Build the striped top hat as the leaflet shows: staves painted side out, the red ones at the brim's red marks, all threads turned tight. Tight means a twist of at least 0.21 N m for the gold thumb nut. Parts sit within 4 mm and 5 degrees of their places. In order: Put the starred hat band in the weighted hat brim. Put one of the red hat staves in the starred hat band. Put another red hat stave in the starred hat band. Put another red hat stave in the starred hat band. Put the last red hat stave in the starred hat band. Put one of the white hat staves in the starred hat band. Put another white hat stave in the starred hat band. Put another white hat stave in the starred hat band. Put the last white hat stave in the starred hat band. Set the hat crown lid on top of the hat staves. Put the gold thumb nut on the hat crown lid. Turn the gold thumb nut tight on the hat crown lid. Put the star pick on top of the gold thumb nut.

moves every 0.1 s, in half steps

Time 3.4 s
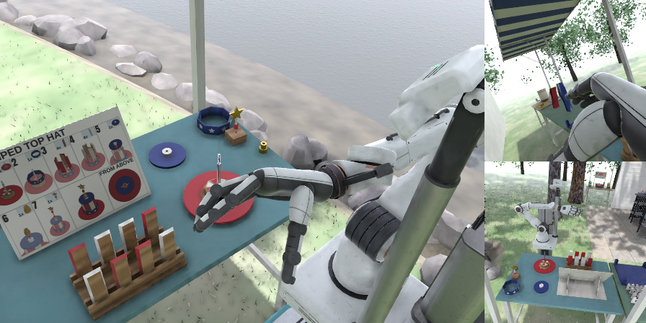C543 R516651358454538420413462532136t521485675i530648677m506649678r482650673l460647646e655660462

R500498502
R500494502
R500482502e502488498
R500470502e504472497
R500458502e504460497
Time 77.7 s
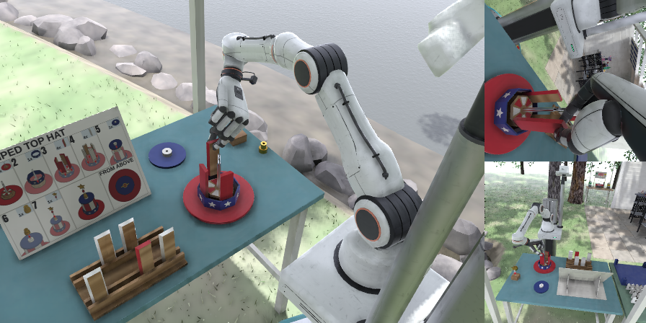C543 R495720504447579467547495412000t522550676i524577678m509564589r486561580l469559572e558631468

hold
hold
R500498498502500500500
R497502496504500499500
R497504494506502501500
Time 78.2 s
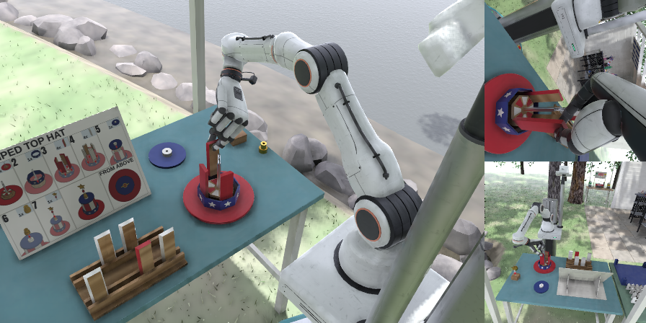C543 R495720504448579469547496412000t522550676i524577678m509564589r486561580l469559572e557631468

R497504492
R497504494504502501500
R498506498
R502506498500500500500
R504508497
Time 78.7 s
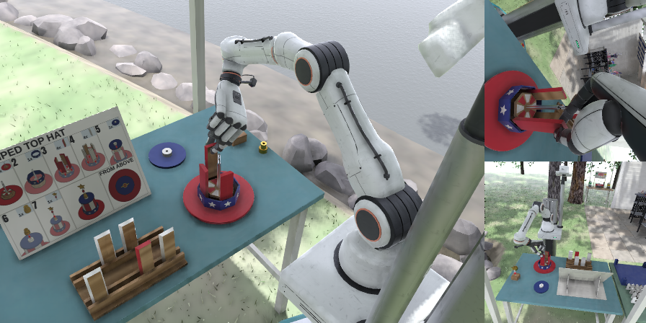C543 R494723503447580472546499411000t522550676i524577678m509564589r486561580l469559572e557629466

R502508500
R502508500
R502508498
R502508498
R502508498
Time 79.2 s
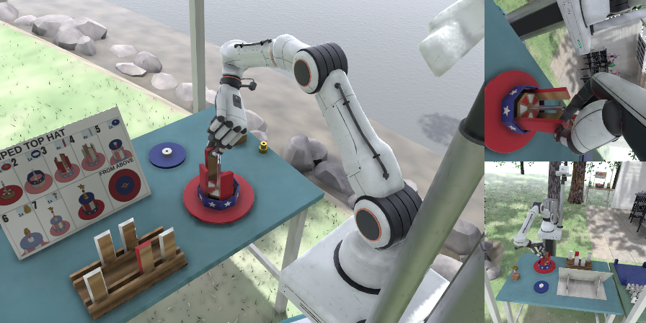C543 R494726503447580471546499411000t522550676i524577678m509564589r486561580l469559572e557630467

R502506500
R502506500
R502508500
R502508498
R502508498
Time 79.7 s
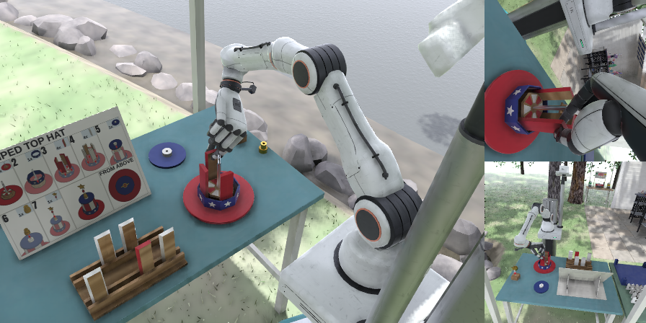C543 R494729503447580471546499411000t522550676i524577678m509564589r486561580l469559572e557632468

R500508500
R500508500
R502506500
R502496498
hold
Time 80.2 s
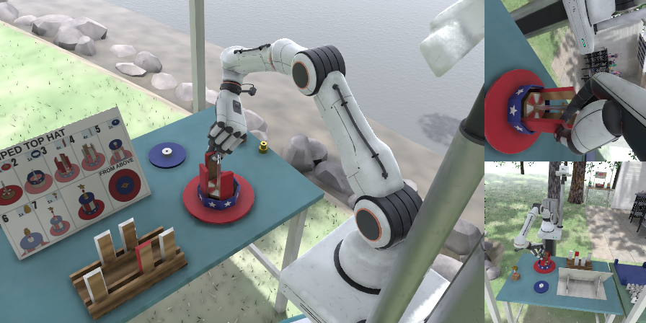C543 R494731503447580471546499411000t522550676i524577678m509564589r486561580l469559572e556633469

Rt504519494i502483494
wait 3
Rt503515496i502486495
Rt501506498i501495498
Rt500499500i500501500
Rt500499500i500501500
Rt500498500i500502500
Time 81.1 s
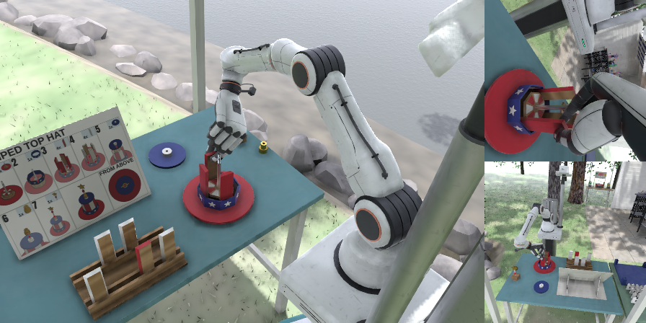C543 R494731503447580471546499411002t521549676i523580679m509564589r486561580l469559572e556632468

Rt500498500
Rt500495500i499506500m500499502r500499501l500499501
Rt500493500i498510500m500497505r500500505l501498505
Rt500495500i499508500m500499510r500498505l500498504
Rt500499500m500501507r500497509l501498508
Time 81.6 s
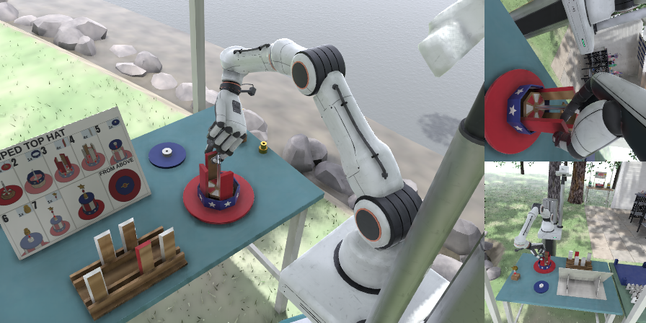C543 R494731503447580471546499411012t521542676i522588678m509561594r486560584l469558576e556632468

R502494500t500502500m500500505r500499506l500499505
R502476498m499500504r500500505l501500504
R502452498t500499500i499502499m499500504r500500503l501500502
R499434496t500492500i499508499m499500503r500500503l501500502
R495428493t500491500i499508500m500500503l500500502
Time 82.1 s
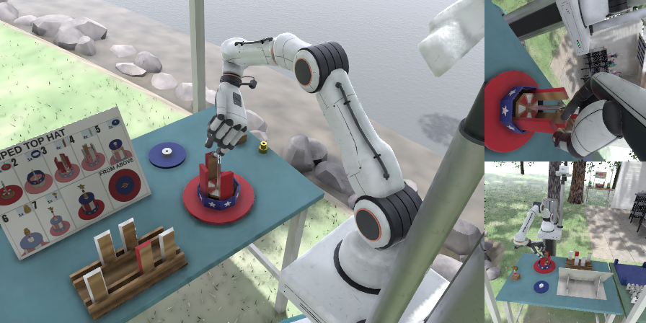C543 R494722503447580472546499411014t521541676i522591678m509562602r486558592l470556582e558629466

R475432465502500502500m500500503r500499502l500499502
R454442434m500500503
R445460411500496502500i500501500l501499501
R448476402498492500500
R453486400496488501500
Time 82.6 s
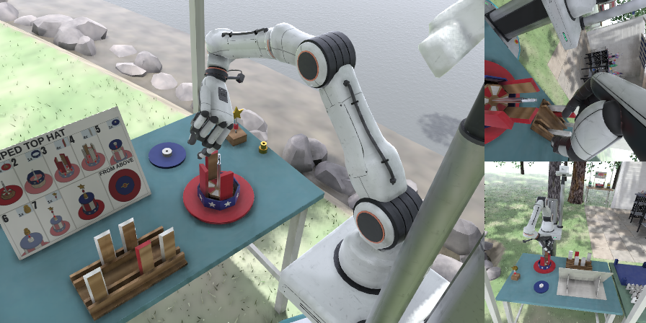C543 R482710485447580472548501412024t521535676i522598678m509562605r486557594l470555584e556617454

R455490399496488501500
R457496399496488501500
R459500397498488500500
R459502397498488500500
R461504395496488503500
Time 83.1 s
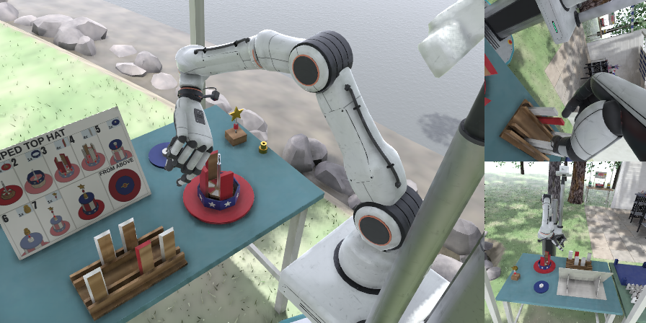C543 R470710456451580466557500418024t521534676i522598678m509562605r486557594l470555584e551612442

R463508394496490503500
R463510396498492502500
R463518396498492502500
R465524400498494502500
R471534409
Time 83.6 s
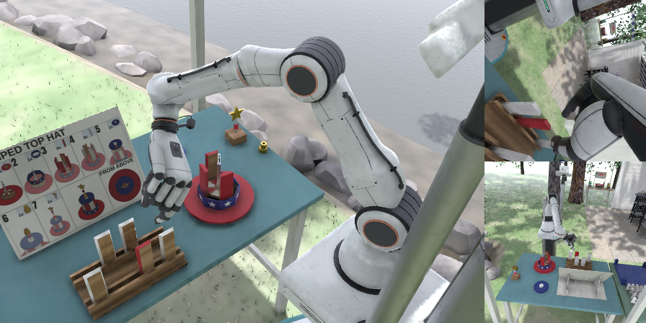C543 R460715427452579461563500422024t521534676i522598678m509562605r486557594l470555584e545611431

R480540430
R490544457
R498540484500502502500
R502522500
hold
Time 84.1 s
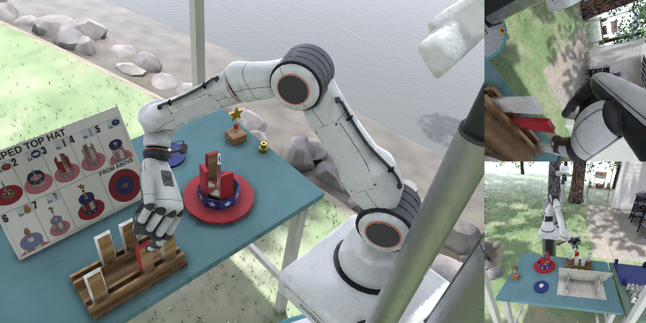C543 R456725417452579462562501422024t521534676i522598678m509562605r486557594l470555584e541613429

R504498499
hold
hold
hold
R502508500t500504500i500495500
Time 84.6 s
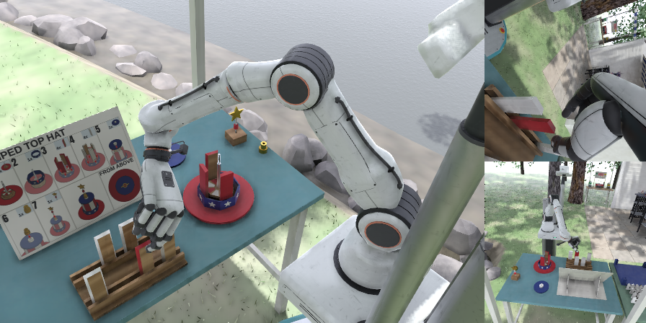C543 R456726417452579462562501422024t521535676i522598678m509562605r486557594l470555584e541613429

R502520500498498500500
R502526500t500504500i500495500
R502524500t500504500
R502520500i500495499m500500499
R502514500t500500501i500499500m500500501
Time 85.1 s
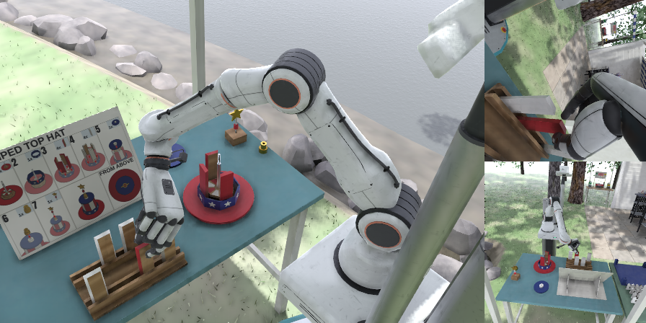C543 R456733417452578461563500423015t521541676i522591678m509562605r486557594l470555584e538616430

Rt500502499i500496499m500501500
R504498499t500501500i499501500m500500501
Rt500503500i500498500
Rt500503501i500497501
Rt500504500i500496500
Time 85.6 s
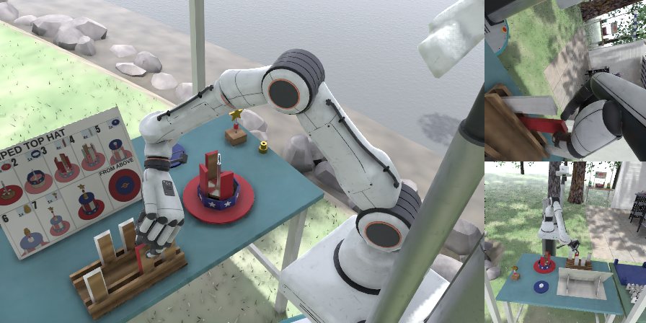C543 R456733417452578461563500422011t522543677i522589678m509562606r486557594l470555584e537617431

Rt500505500i500495500
Rt499505500i500494500
Rt500504500
Rt500505500i501494500
Rt500505500i501494500
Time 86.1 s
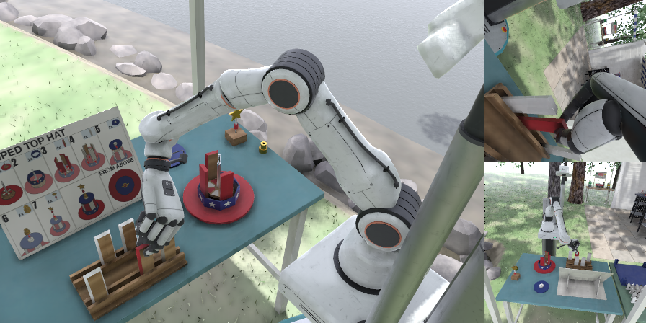C543 R456733417452578461563500422000t521550677i523582679m509562606r486557594l470555584e537617430

Rt500505500i501494500
Rt500504498i500495498m500500499
Rt501511496i502489495m500500496r500501497l500501497
Rt502518494i503483493m500499495r500500496l501500496
Rt502519494i503482493m500500495r500500496l501501496
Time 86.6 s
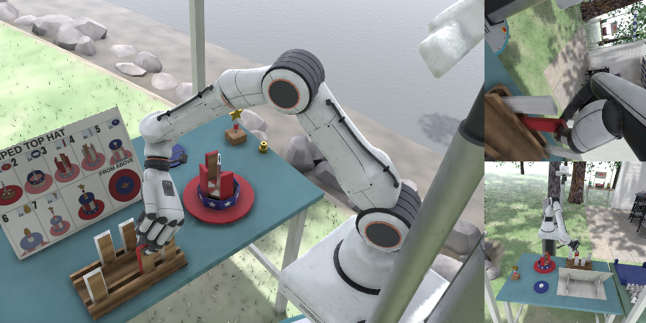C543 R456733417452578461563500422000t521552676i523579678m509561602r486557590l470556581e537617430

Rm500500495r500500496l501501496
Rm500500495r499500496
Rm500500496r499500496l500501497
Rm500500496r500501496l500501497
R502492500m500500496r500501496l500501497
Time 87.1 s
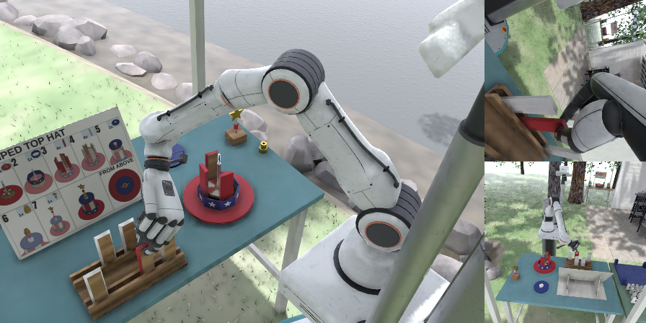C543 R456733417452578461563500422000t521552676i523579678m509562595r486558584l470558576e537617430

R502474502
R502454502m500500496r500501497l500501497
R500442502501502504500
R499438506499504506500m500501497r500502498l500501498
R497430525499512508500
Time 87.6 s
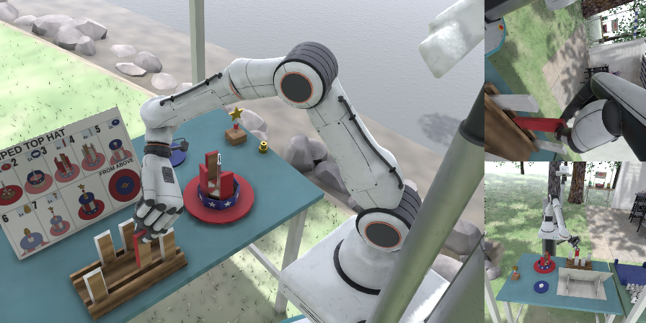C543 R455720418448577462561502421000t521552676i523579678m509563590r486559581l469559573e542612429

R501418546501520510500m500502498r499502498
R521418560501530506500
R542426565498538498500
R556436567495542493500
R564446566495544493500
